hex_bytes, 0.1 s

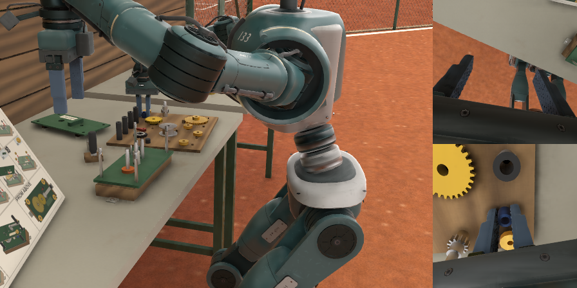R -241 533 1702, 1 100 0, -100 1 5, 17. L -247 242 849, 0 100 0, 6 0 100, 80. Base. Camera 559, 1 35 94, 100 -2 0

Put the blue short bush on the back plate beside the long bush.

7FF800798800800800FFF80080080080080080045D800800800
